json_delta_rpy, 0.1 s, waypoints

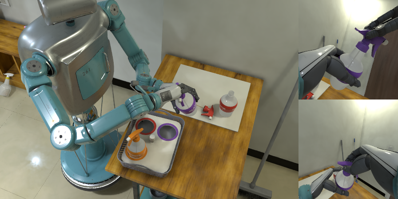R 551 11 1200, -10 74 -67, 77 48 42, 12, tips 15 42 123, 22 67 125, 4 72 124. L 588 51 1098, 86 -40 -31, -50 -74 -45, 80, tips 14 3 125, 21 -98 127, 3 -88 127. Base. Camera 895 -760 2151, -33 55 -77, 85 52 0

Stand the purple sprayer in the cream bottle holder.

{"right": {"position": {"x": 9.1, "y": 14.6, "z": 13.7}, "rotation": {"roll": -10.5, "pitch": 6.5, "yaw": -12.1}, "grip": 0.01, "thumb": {"thumb_x": 0.8, "thumb_y": 11.0, "thumb_z": -4.1}, "index": {"index_x": -0.5, "index_y": -9.6, "index_z": -2.6}, "middle": {"middle_x": 0.0, "middle_y": -0.5, "middle_z": 0.0}}, "left": {"position": {"x": -1.0, "y": -11.0, "z": 3.2}, "rotation": {"roll": -10.9, "pitch": 6.7, "yaw": -11.9}, "grip": 0.68, "thumb": {"thumb_x": -1.2, "thumb_y": -18.1, "thumb_z": 2.1}, "index": {"index_x": -0.7, "index_y": 10.2, "index_z": 2.1}, "middle": {"middle_x": 0.4, "middle_y": 11.8, "middle_z": -1.6}}, "base": {"forward": -0.1, "left": 0.3, "turn_left": 0.0}}
